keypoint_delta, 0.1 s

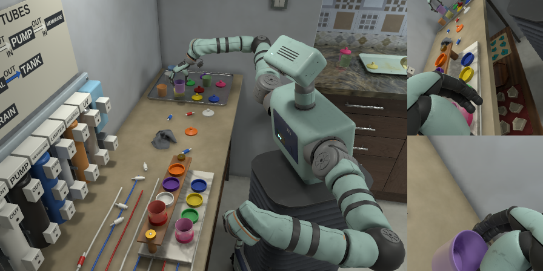R -117 734 1449, 0 100 1, -99 0 -10, 46, tips 13 10 105, 20 69 106, 5 69 105. L 79 724 541, 0 100 0, 30 0 -95, 43, tips 13 -11 104, 20 -67 105, 5 -67 105. Base. Camera 1727, 0 59 81, 100 0 0

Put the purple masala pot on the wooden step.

R499499445487499498517499497t501510499i500495499m500494499 L500500500501500496498500504t500500500i500500500m499500500 B500500500
